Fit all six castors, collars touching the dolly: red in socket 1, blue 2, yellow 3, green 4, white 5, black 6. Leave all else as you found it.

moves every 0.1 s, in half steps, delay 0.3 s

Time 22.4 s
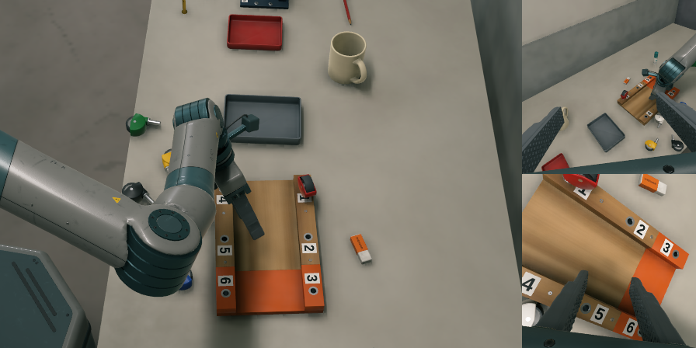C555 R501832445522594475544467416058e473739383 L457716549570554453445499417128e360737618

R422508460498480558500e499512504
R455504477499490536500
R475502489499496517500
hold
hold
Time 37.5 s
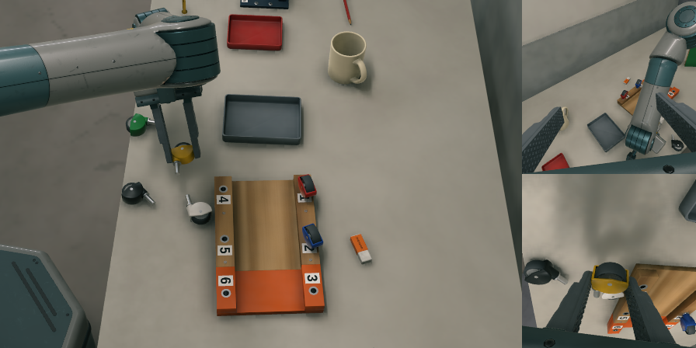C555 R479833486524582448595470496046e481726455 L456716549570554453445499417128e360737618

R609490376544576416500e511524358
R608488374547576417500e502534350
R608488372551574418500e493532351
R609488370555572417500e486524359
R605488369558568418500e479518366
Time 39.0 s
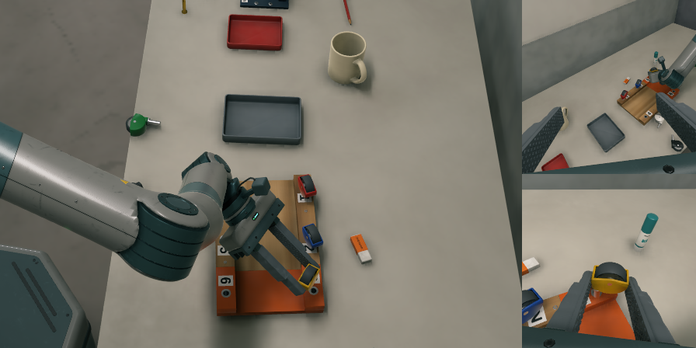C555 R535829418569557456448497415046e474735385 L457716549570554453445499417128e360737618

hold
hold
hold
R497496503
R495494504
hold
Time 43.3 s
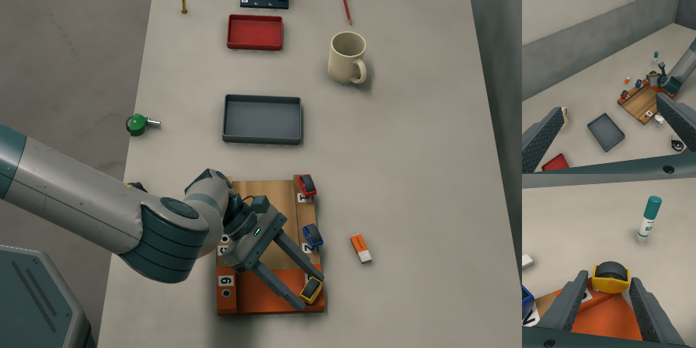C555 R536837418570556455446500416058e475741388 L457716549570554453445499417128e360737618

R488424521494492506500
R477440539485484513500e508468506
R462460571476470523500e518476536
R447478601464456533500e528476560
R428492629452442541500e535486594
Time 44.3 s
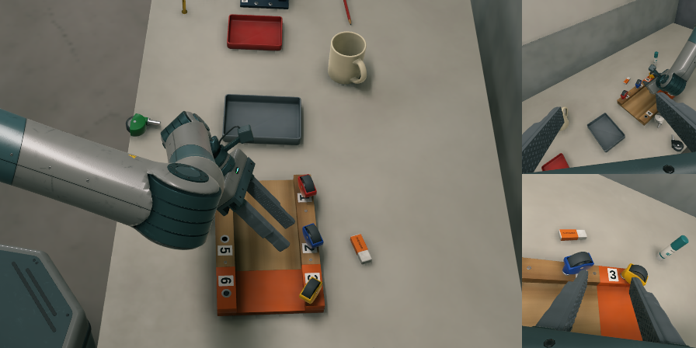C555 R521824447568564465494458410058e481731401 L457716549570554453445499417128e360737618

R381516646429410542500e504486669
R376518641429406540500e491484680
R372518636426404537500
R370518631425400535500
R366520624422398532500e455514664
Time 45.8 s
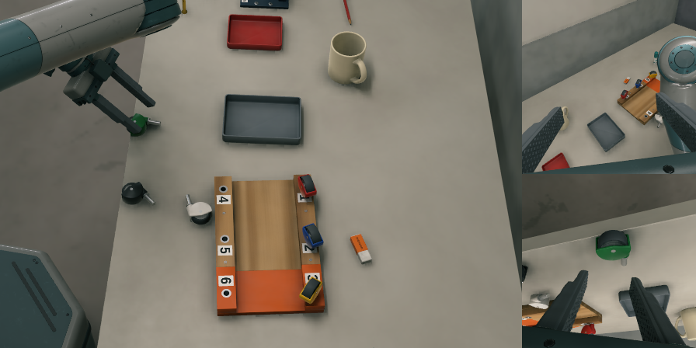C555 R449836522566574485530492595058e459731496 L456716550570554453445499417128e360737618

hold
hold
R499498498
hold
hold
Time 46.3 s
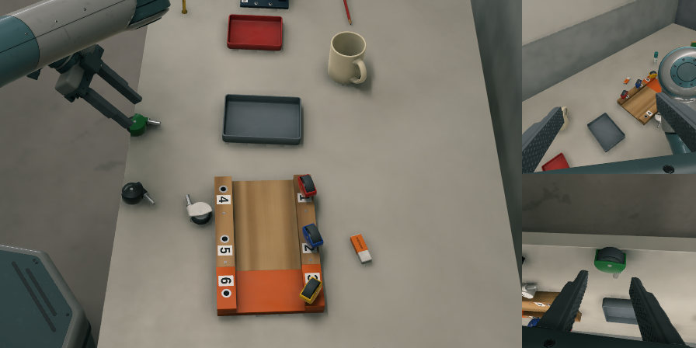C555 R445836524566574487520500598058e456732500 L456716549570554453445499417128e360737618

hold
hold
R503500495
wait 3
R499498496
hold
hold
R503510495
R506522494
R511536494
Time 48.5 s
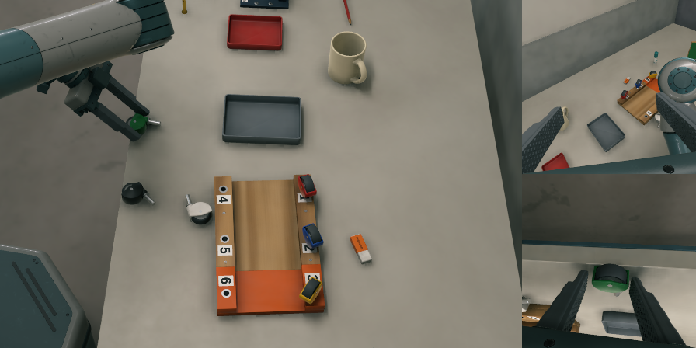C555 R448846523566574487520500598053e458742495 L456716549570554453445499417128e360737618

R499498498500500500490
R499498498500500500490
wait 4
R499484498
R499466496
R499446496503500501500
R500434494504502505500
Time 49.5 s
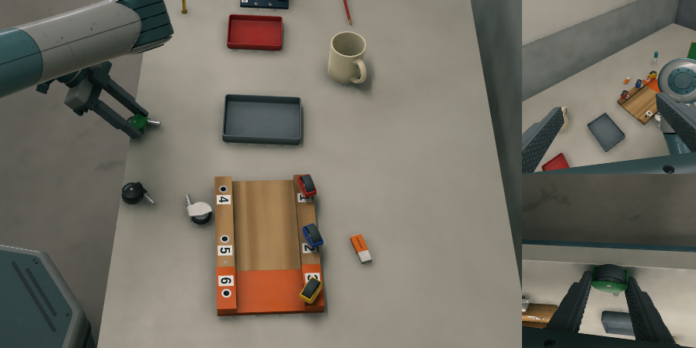C555 R448845523566574486520500598046e457741495 L456716549570554453445499417128e360737618

R502444487509510514500
R504460480514520525500
R507480468524534543500
R510490459535546556500e598474342
R516496451546560565500e603474300
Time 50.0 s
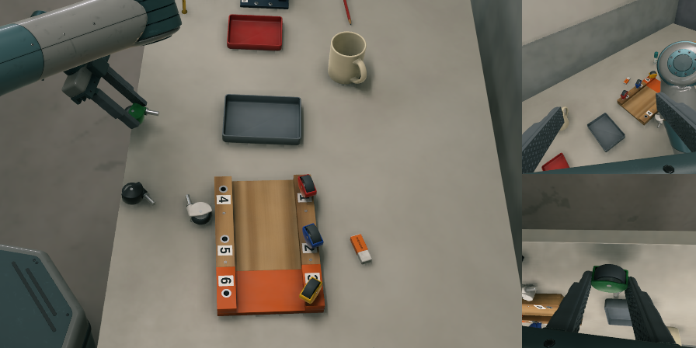C555 R448835521560579487524497597046e464733490 L456716550570554453445499417128e360737618

R519494450551568567500
R528492449555576566500
R536488450558582563500
R550486448560586556500
R566486443562590549500e489532234
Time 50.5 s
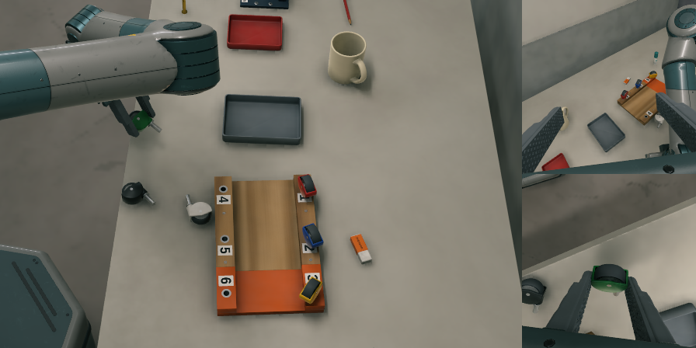C555 R451834512518598499564489576046e482729451 L457716549570554453445499417128e360737618

R583486437564594542500e463530245
R606486424567600533500e437530247
R622486410568600522500e414532263
R626486402564588511500e405528293
R616486403556572499500e409522336
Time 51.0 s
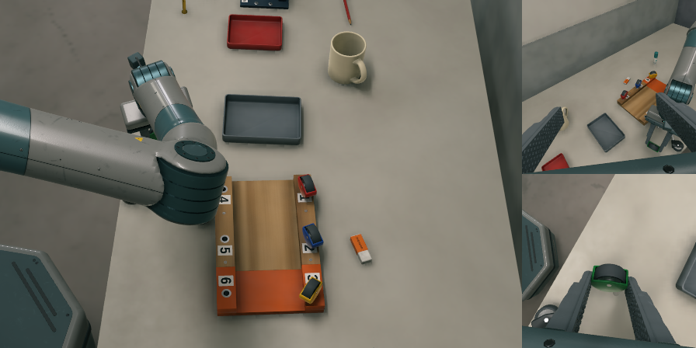C555 R466831501497592540599496516046e479735397 L457716549570554453445499417128e360737618

R591488418542550493500e424520384
R566492438529534493500e443518422
R540496462519518494500e462518454
R522498478511510494500e477514474
Re488510489
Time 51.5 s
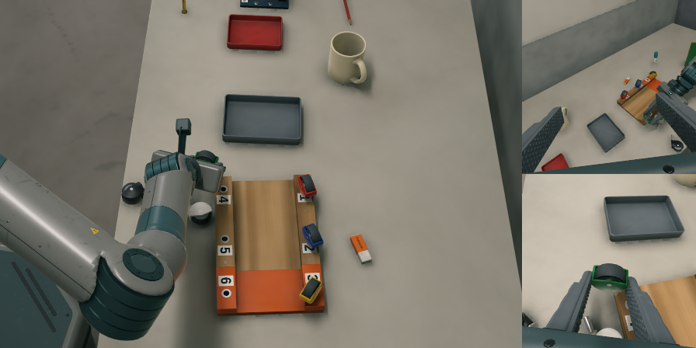C555 R487829483522572566595501468046e462740365 L457716549570554453445499417128e360737618

hold
hold
hold
hold
hold
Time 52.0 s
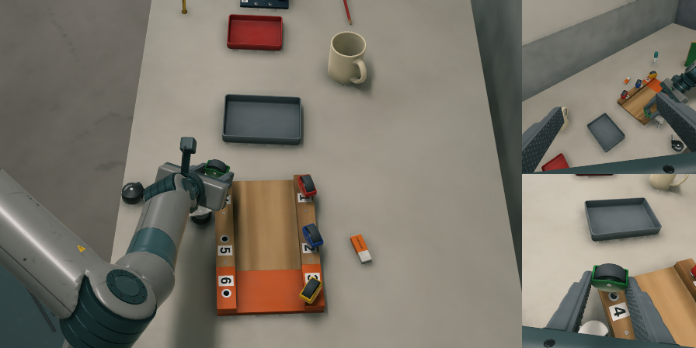C555 R491829480527568569593500463046e458741361 L457716549570554453445499417128e360737618

hold
R494498502
R493496504
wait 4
R497500499
R497502497
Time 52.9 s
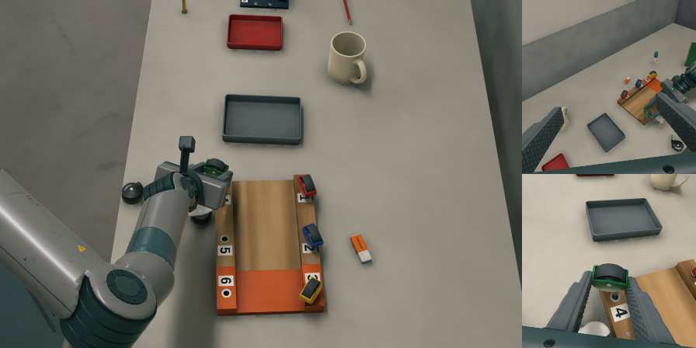C555 R490829481526568569593500464046e458742361 L457716549570554453445499417128e360737618

R497506497
R497510497e497516503
R497512499e496518501
R497512499
R497512499
R496512499
R496514499
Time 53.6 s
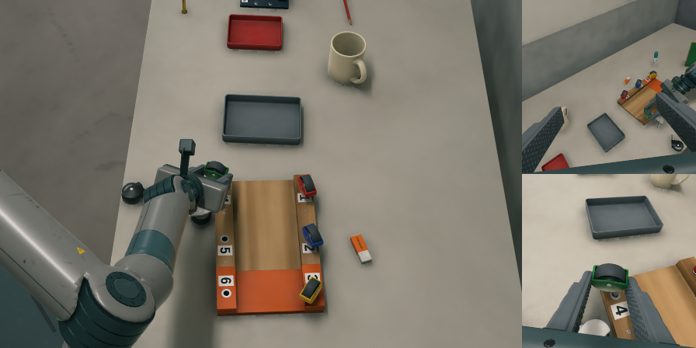C555 R490831480526568569593500464046e457744361 L457716549570554453445499417128e360737618

R498512501
R498512501
R498512501
R496514501e497518505
R498514501e495520504
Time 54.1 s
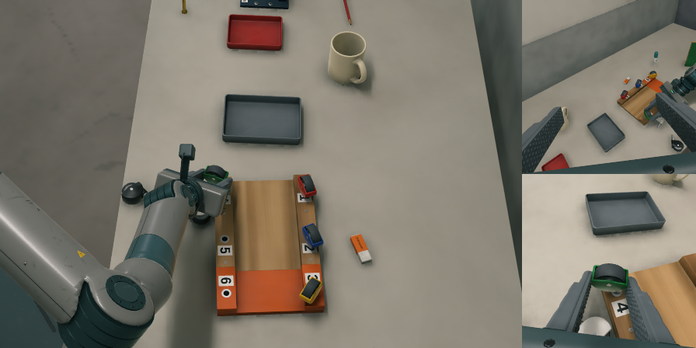C555 R490834480526568569593500464046e457746362 L457716549570554453445499417128e360737618

R497512499
R497512499
R497512499
R498512501
R497516499
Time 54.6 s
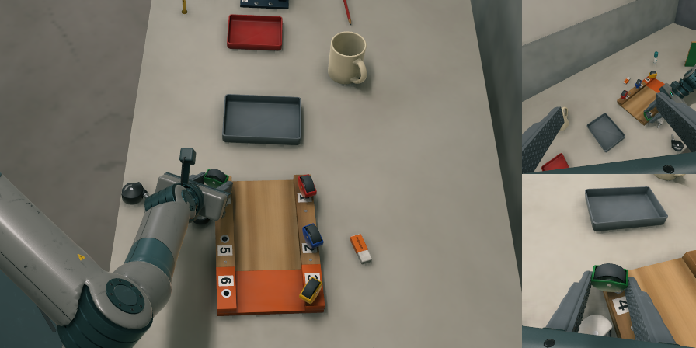C555 R490837480526568569593500464046e456749362 L457716549570554453445499417128e360737618

R498498501500500500500
hold
hold
hold
hold
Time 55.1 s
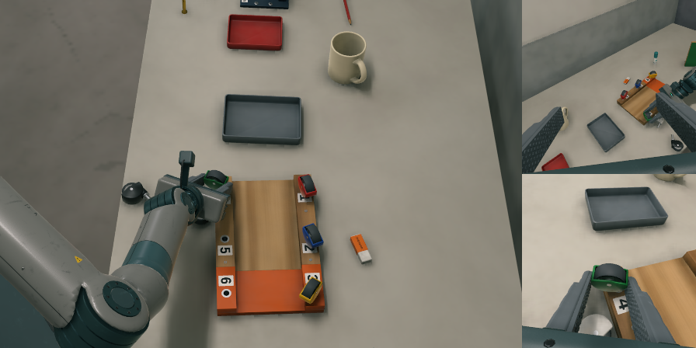C555 R490838480527567569593500464046e456750362 L456716549570554453445499417128e360737618

hold
R497498499500500500512
R497500499498500501500
hold
R496498501
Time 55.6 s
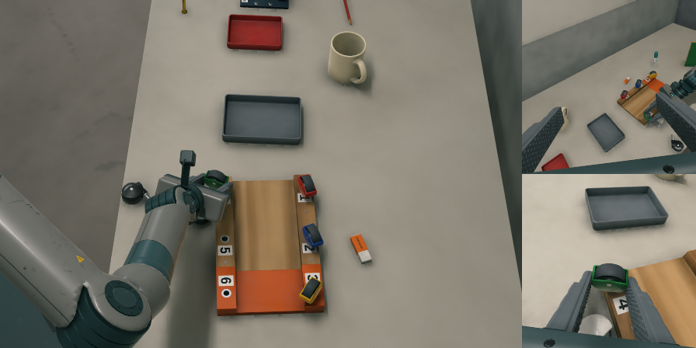C555 R490838480526567569593500464046e456749362 L457716549570554453445499417128e360737618

hold
R496486501
R496472501
R497450499500502500500e496484489
R496432499501502502500e499468484
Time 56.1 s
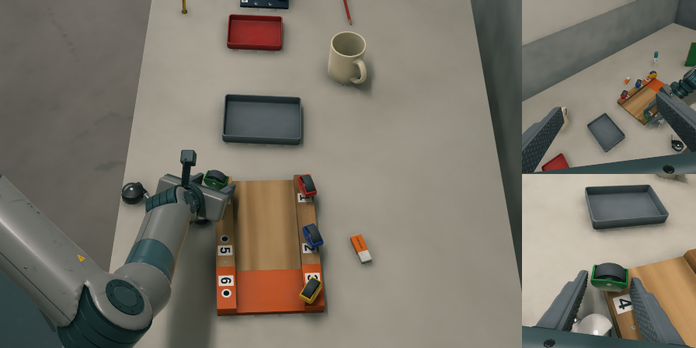C555 R490838480526568568593501464058e456749362 L457716549570554453445499417128e360737618

R495430497501508508500
R499438496501516516500
R498460492504532530500
R498478486505548547500
R496492480508566563500
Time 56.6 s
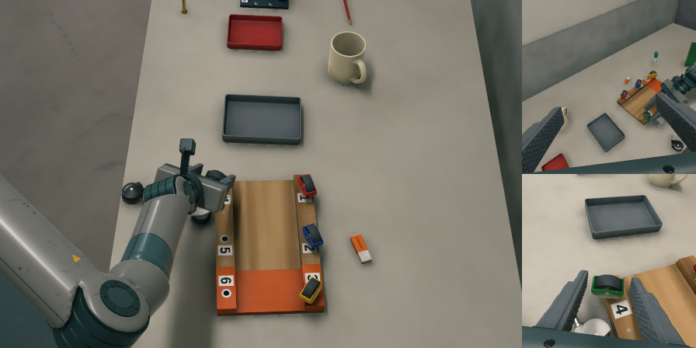C555 R490827480526569568592503461058e456743359 L457716549570554453445499417128e360737618

R494500477507578573500
R490504476508586582500
R488506477508590584500
R486506475506592584500e506498506
R486506475506592584500
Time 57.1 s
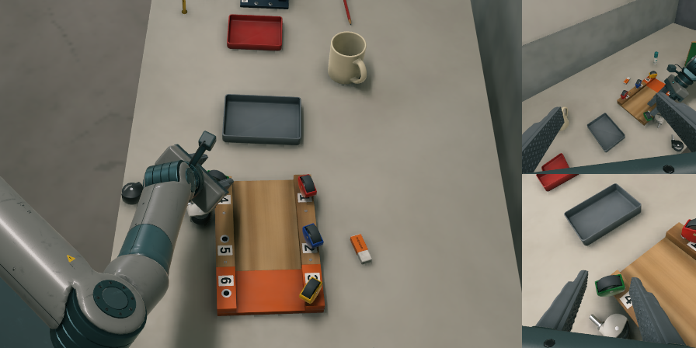C555 R490824476525576561561537430058e455742358 L457716549570554453445499417128e360737618

R484504478504592585500
R482506478503592587500
R479506482501590588500
R477504482501590586500
R477502487499584582500
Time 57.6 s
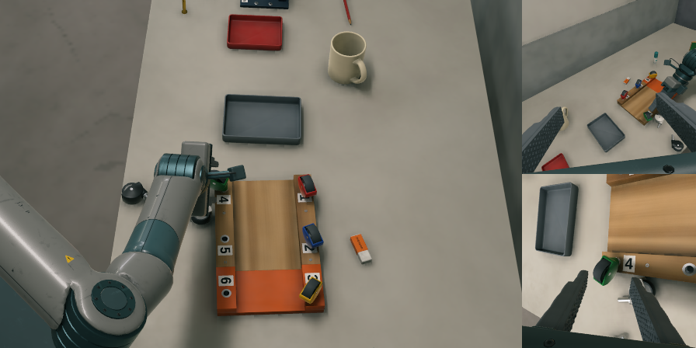C555 R488826471512584553477554419058e456742358 L457716549570554453445499417128e360737618

R479502488498578578500
R482506489496564566500
R485510492498548551500
R488522495498532534500
R493536498500518519500
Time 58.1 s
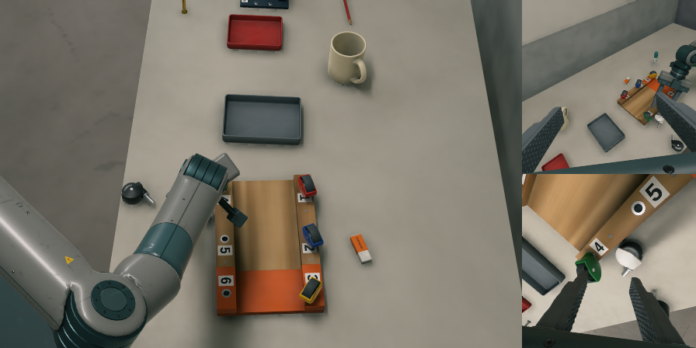C555 R484827468493585552412520456058e456743359 L457716549570554453445499417128e360737618

R496544499
R496542501
R498528501
hold
R497504499
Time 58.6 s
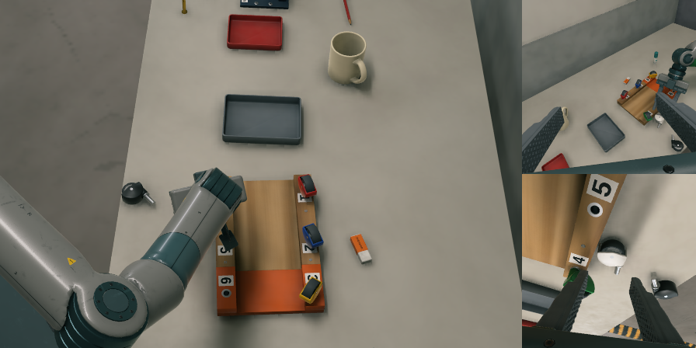C555 R482834467485583554404500473058e456746360 L457716549570554453445499417128e360737618

hold
hold
hold
hold
R497498503500500500460
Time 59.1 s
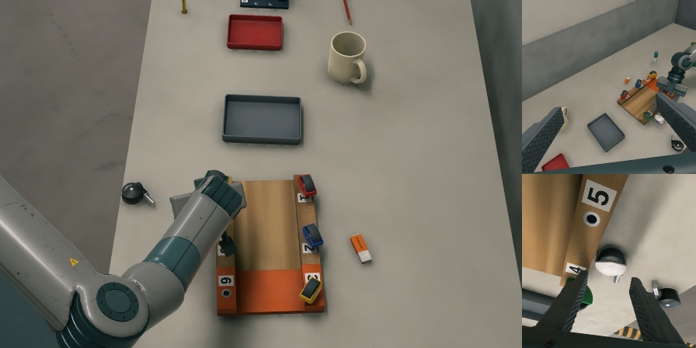C555 R482836467486583554404501473058e456747361 L457716549570554453445499417128e360737618

R497502509500500500460
R495506516500500500476
R495514518
R496520514
R497522509500498500500
R495518504
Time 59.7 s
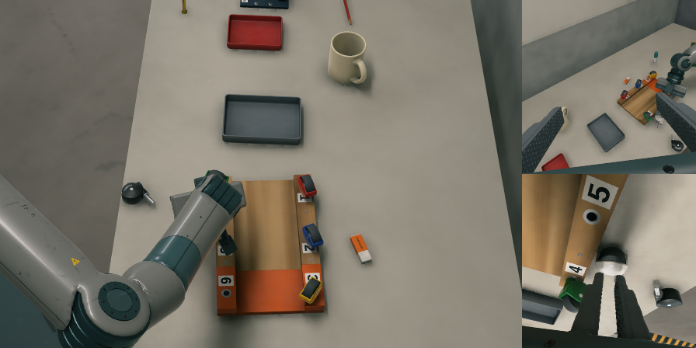C555 R482838469485583554404500473016e456749362 L457716549570554453445499417128e360737618

R492512501
R486504496
R477502493
R468502492
R466502492
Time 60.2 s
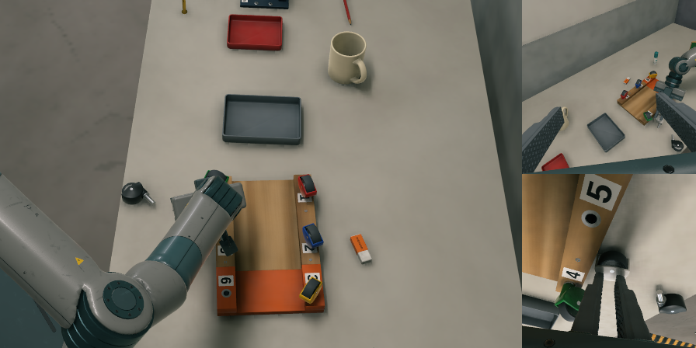C555 R481841470485583554404500473016e456751363 L457716549570554453445499417128e360737618

R468500493
R479492494
R487484494498500501540
R503472489500500500540
R509466482500500500524
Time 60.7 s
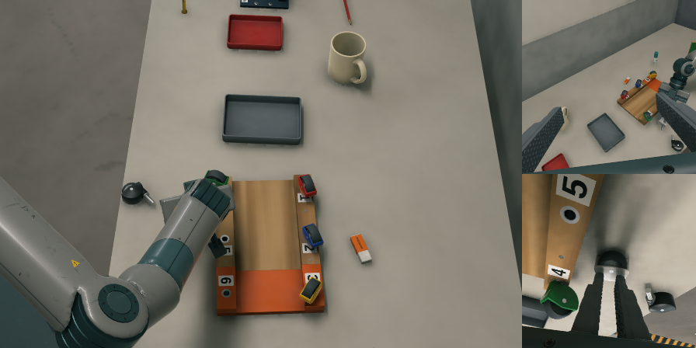C555 R476841469485583554404500473016e455750361 L457716549570554453445499417128e360737618

R510474484
hold
hold
hold
hold
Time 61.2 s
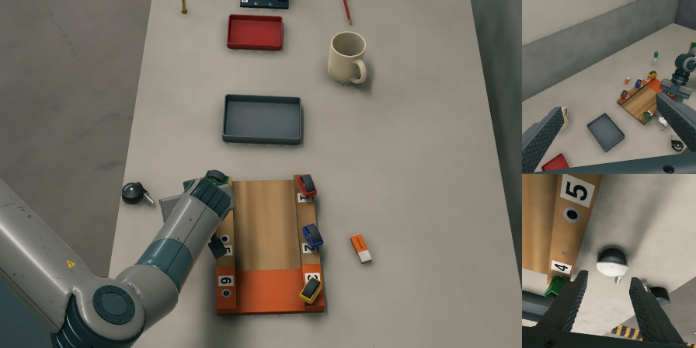C555 R477836466485583554404500473058e455746359 L457716549570554453445499417128e360737618

hold
R492508507
R488522514500498500500
R487538517
R490544514e507528523
R492542509499498498500
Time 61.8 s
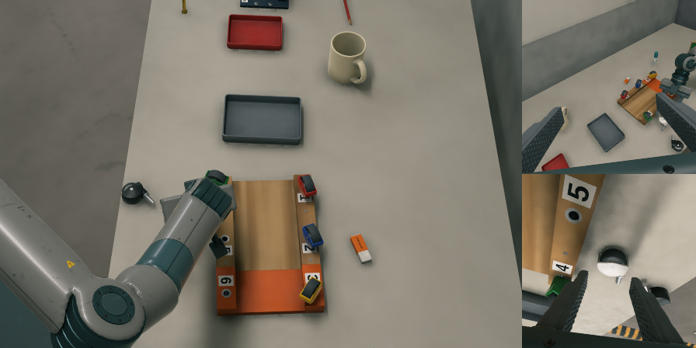C555 R477838467485583554404500472058e455747359 L457716549570554453445499417128e360737618

R495532504
R496518501
hold
hold
R498500501500500500460
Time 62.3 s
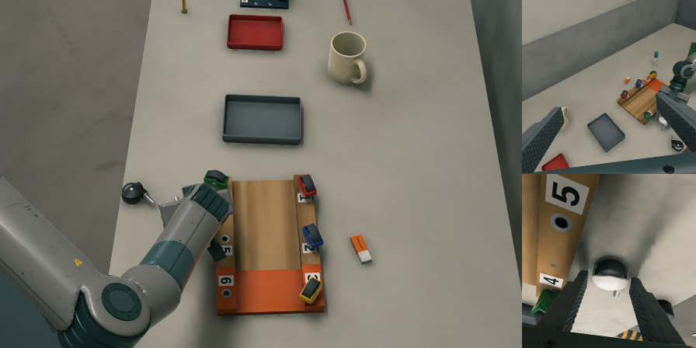C555 R476846469484583554404500471058e456752363 L457716549570554453445499417128e360737618

R498498501500500500460
R498498501500500500460
R497498499500500500490
R497498499500500500490
R497498499500500500490
hold
R496498501
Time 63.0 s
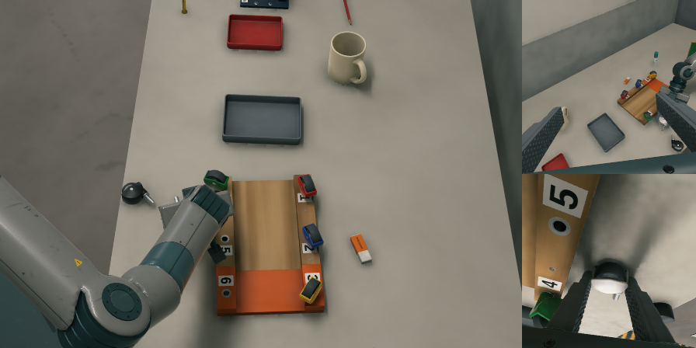C555 R476846468484583554404500471046e456752363 L457716549570554453445499417128e360737618

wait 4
R498482501
R498466501
R498444501
R496432499498496501500
R492438496490488501500
R491456490481478500500
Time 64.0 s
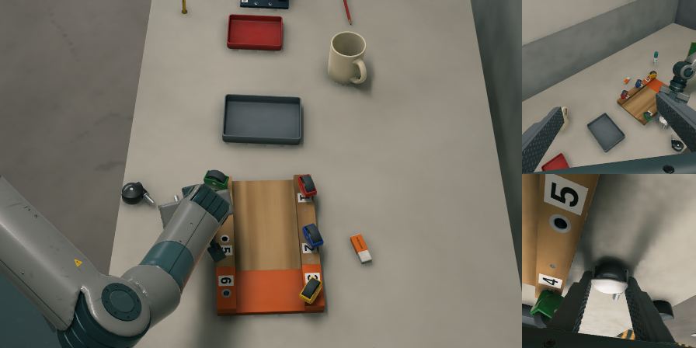C555 R476843468484583553404500471046e456750362 L457716549570554453445499417128e360737618

R488478483465462497500
R489490472451448491500
R499496458434434479500
R515496449423426464500
R535492445419426444500
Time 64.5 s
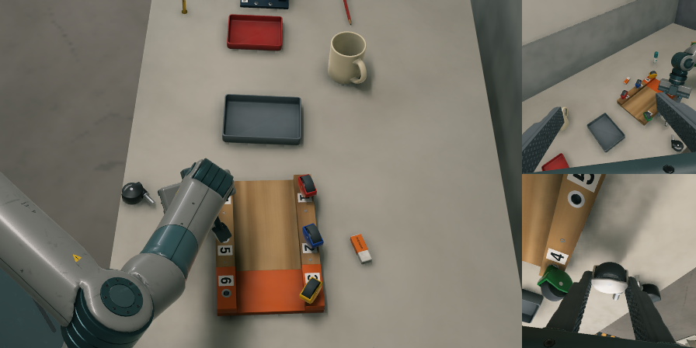C555 R474834467478589540409496458046e460748366 L457716549570554453445499417128e360737618

R555486449421428427500e550518616
R571480458429436412500
R576476469441442403500
R572474483456450403500e521518577
R563476492469456411500e524498572
